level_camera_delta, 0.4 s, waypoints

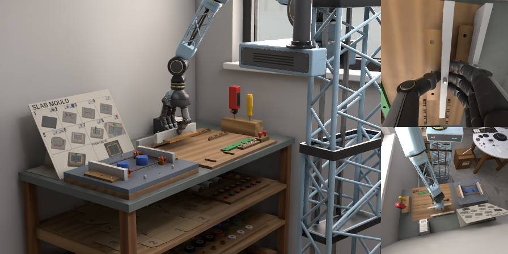R -65 598 2528, -5 100 3, -80 -6 60, 10, tips 0 -18 175, 30 15 177, 0 15 177, -30 15 178. Base. Camera 1543, 0 23 97, 100 1 0

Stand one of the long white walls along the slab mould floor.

R497451482500500500490t500526487i500486494m500487496r500486494 B500500500
